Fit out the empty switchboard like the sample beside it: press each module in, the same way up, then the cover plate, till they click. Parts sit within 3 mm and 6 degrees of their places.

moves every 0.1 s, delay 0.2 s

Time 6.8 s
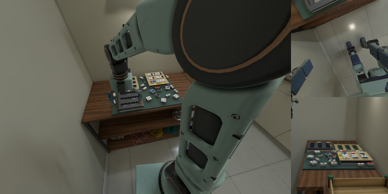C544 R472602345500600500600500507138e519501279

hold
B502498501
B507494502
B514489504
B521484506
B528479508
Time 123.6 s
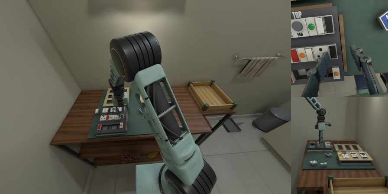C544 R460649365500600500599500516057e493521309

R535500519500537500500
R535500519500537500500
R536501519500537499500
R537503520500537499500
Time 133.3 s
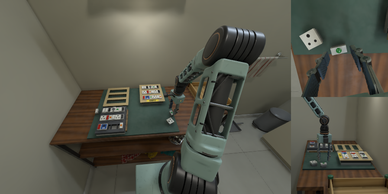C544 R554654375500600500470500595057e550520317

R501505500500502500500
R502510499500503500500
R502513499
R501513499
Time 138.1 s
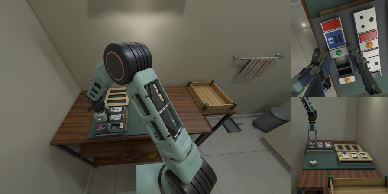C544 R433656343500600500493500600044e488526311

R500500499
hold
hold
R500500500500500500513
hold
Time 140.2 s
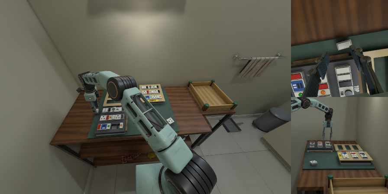C544 R398651379486599496483501599057e475559328

hold
hold
hold
R500506501
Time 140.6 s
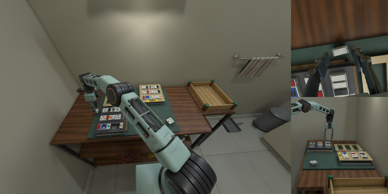C544 R395653381485599497482500598057e472567329

R499512501500499500500
R499515500500498500500
R500513500
R500508500
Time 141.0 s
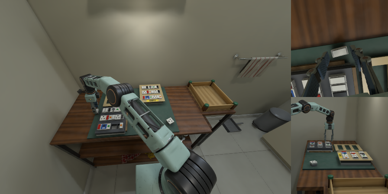C544 R395657381485599497482500598057e472569329

R500504500500500500476
hold
R500501500
hold
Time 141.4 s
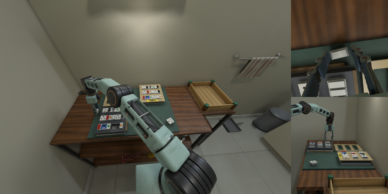C544 R395660381485599497481500598052e472571329

hold
hold
R500498500
R500486500
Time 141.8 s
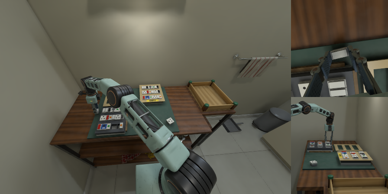C544 R395660381485599497481500598044e472571329

R502471499
R513462491500501500500
R526463482
R538475474500502500500
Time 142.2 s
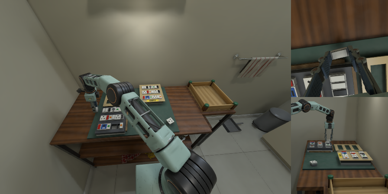C544 R396652380485599497481500598044e473567328

R545489468499503500500
R548499465499503499500
R549500465499503499500
R549501465499503499500
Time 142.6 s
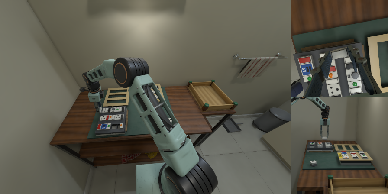C544 R413643369483599499485499599044e487540324

R549501465498503499500
R548501466498503499500
R547501468499503499500
R538503473
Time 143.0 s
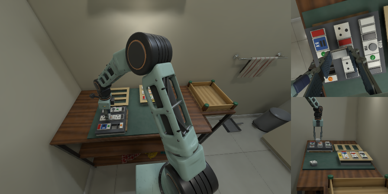C544 R435643354483599499490499600044e501522315

R527505480
R513504490
R504502497499500499500
hold
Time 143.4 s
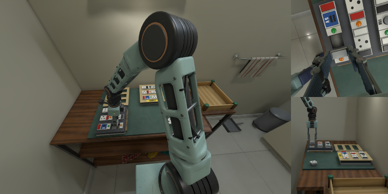C544 R449645344484599500493499600044e510514307

hold
R500508501
R500516501
R500517501
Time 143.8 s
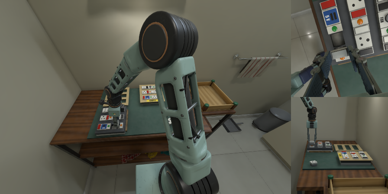C544 R450645343485599499493500600044e510514307

R500514500
R500513499
R500515500
R499519500
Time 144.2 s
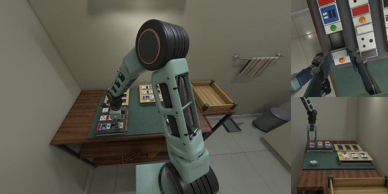C544 R450652343485599499493500600044e507517311

R500520500
R500509500
R500503500
R500501500
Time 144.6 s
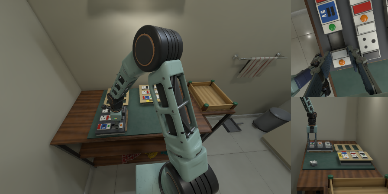C544 R449656344484599499493500600044e505519314

hold
hold
R499501500500500500513
hold
hold
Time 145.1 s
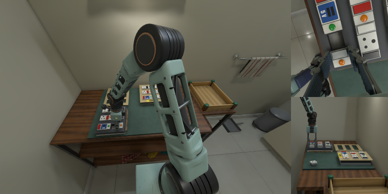C544 R450655344484599499493500600044e506519313

hold
R503495500
R508486501
R522482503500504500500e514486486
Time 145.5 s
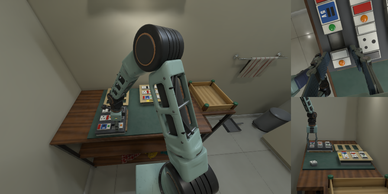C544 R450655343484599499493500600057e506519313

R540486506500510499500
R553493508500515498500
R559498509499519497500
R560500508499522496500
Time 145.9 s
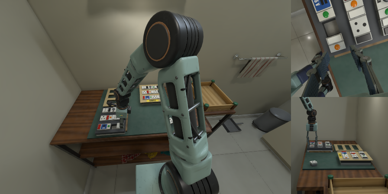C544 R462649345485599501503500600057e512513308

R560500508499523496500
R560500508499523496500
R562500509498523496500
R561500508498522497500
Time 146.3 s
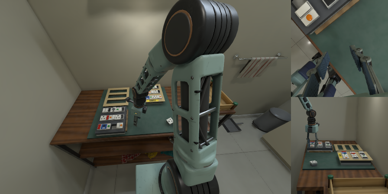C544 R488649348490599504535500594057e520509303

R561501508498523497500
R561500508498523496500
R560500508498522496500
R561501509498522497500
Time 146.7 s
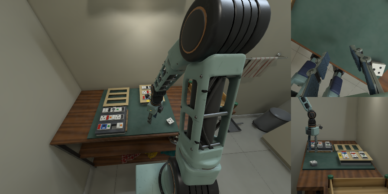C544 R515649352495600503565501576057e527508301

R560503509498521497500
R551508507498516498500
R534515504499508499500
R518516502
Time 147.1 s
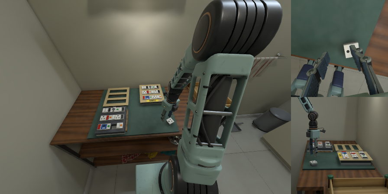C544 R541650355499600501586500552057e534509303

R506509501
hold
hold
hold
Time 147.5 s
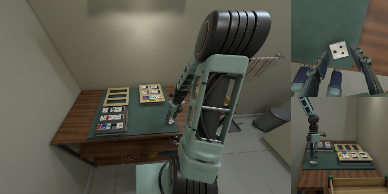C544 R548655356499600500588501548057e539512309

R500504499
R500508499
R499512499500499500500
R499512500
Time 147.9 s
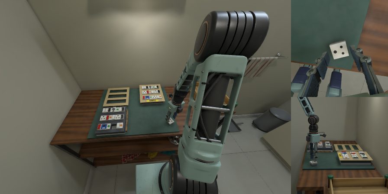C544 R548656356500600500588500548057e538513309

R500509500
R500504500500500500476
R500501500
hold
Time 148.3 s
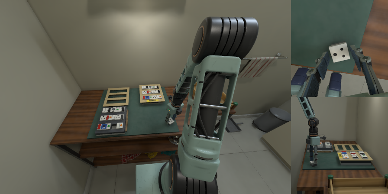C544 R547661356500600500587500549057e539515313

hold
hold
hold
R500497500
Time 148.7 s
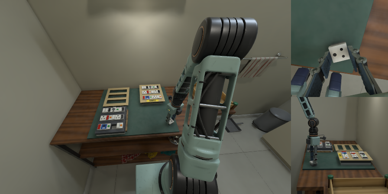C544 R547661356500600500587500549044e539515313

R500484500
R498470499500501500500
R484463498500505499500
R467464496500510499500
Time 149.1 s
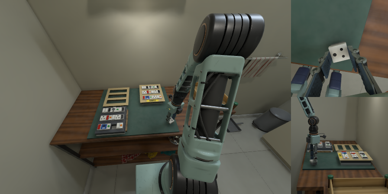C544 R547656356500600500587500549044e539513310

R452477494500520500500
R444491493500530500500
R440499493499535501500
R440500493500536501500
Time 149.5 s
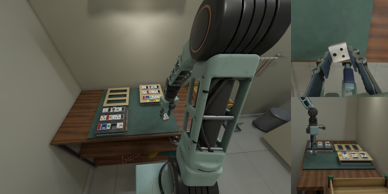C544 R532644354501600501596499528044e530507299

R441500492500537501500
R440500492500538501500
R440501492500537501500
R440501492500536501500
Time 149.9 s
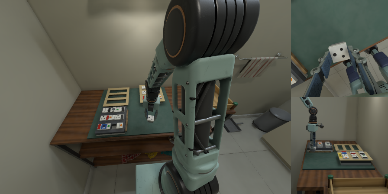C544 R505644351501600500596499473044e519506296

R440500492500537500500
R440500493501537500500
R440500493501537501500
R441500492501536501500
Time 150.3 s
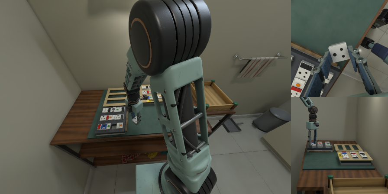C544 R479644347501600500568499427044e506509295

R441500492500535501500
R442501492500532501500
R453504494501521501500
R467506496501510501500
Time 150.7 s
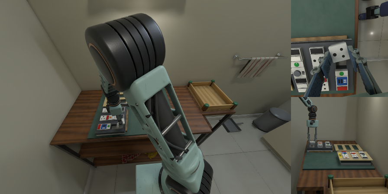C544 R453644344501600499522499402044e491514292

R483504498500504501500
hold
hold
hold
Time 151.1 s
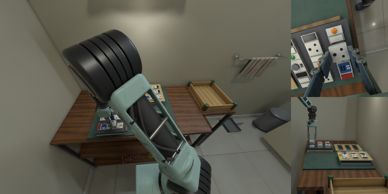C544 R441646343500600500507500400044e482518291

R499507500
R499515501
R499516501500501500500
R500514500
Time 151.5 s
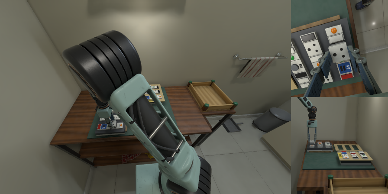C544 R441647343500600500507500400044e482519292

R501513499
R500515500
R500518500
R501518500
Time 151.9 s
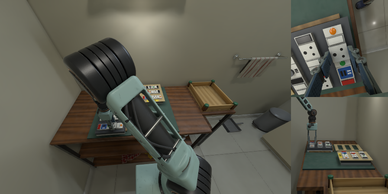C544 R441654343500600500506500400044e479522294

R501510500
R501503500
R501502500
hold
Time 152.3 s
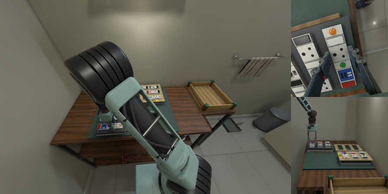C544 R440656343500600500506500400044e477523295

hold
R500500500500500500500
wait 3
R500500500500500500513
hold
hold
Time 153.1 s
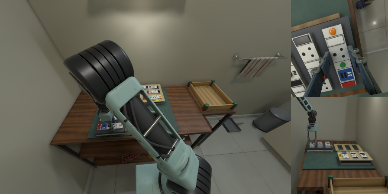C544 R441655343500600500506500400044e478523294

hold
R500497502
R499489507
R497484517500500499484
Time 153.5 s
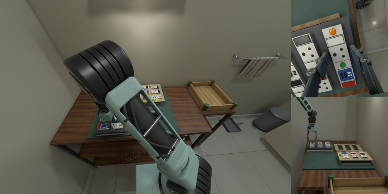C544 R441655343500600500506500400057e478523294

R494487534
R491493548
R490497556
R490500558
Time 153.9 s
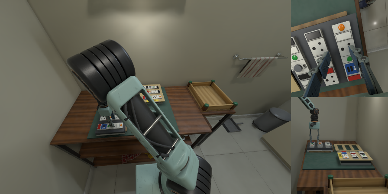C544 R439650351500600500506500400046e478524297

R490501559
R489501558
R489501558
R490503553501499501500
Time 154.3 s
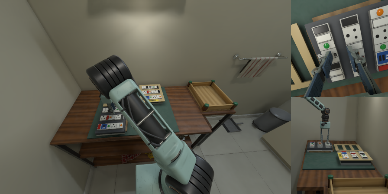C544 R435649376501600499506499400041e475537311

R492508541
R494510525501500501500
R496505511
hold
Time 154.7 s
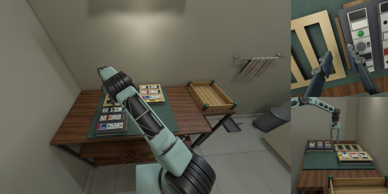C544 R431651397501600499507499400041e474557326

R499499500
hold
hold
R500506502
